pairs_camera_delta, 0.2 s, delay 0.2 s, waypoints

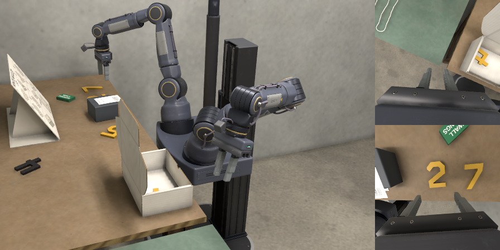R -417 -249 2167, -2 90 43, -48 -39 79, 84. L 100 141 1248, -27 94 20, -67 -33 67, 30. Base. Camera 844, 2 -90 -43

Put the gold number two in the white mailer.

R: position x=+0 y=+13 z=+6 rotation rx=+0.1 ry=-0.1 rz=+0.0 | L: position x=+0 y=+1 z=+0 rotation rx=+0.1 ry=+0.3 rz=+0.4 | base forward=+0 left=-1 turn_left=+0.0
